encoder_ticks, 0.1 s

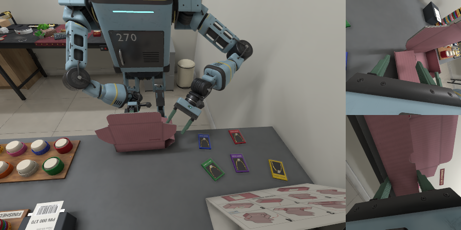R joints 68 8 -129 91 -37 -110 35, 407 -45 792, 100 0 0, 0 1 100, 64. L joints 60 55 -70 112 48 -31 48, 487 160 858, 51 -57 -64, -36 -82 45, 70. Torso joints 471. Base. Camera 941 86 1374, -71 9 -69, 10 99 3
2817,2142,575,3081,1626,802,2450,64,2727,2678,1247,3324,2595,1698,2595,70,471,0,0,2048

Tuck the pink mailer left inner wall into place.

2818,2142,574,3082,1627,801,2445,61,2681,2613,1274,3309,2486,1645,2663,61,471,0,0,2048
